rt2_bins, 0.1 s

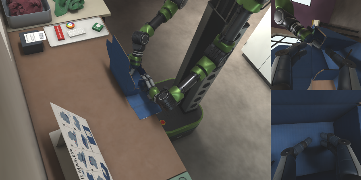R 475 -33 23, 45 -12 -89, 4 -99 15, 21, tips 0 -19 145, 12 19 147, -12 19 146. L 418 106 88, 8 -99 -11, -11 10 -99, 48, tips 0 33 146, 12 -32 147, -12 -31 147. Base. Camera 967 818 1223, -34 -48 -81, -90 41 14

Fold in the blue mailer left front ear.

0 128 128 128 128 128 128 154 128 128 128 128 128 128 128 128 128 120 122 127 133 123 120 159 128 128 128 128 128 128 128 128 128 128 128 128
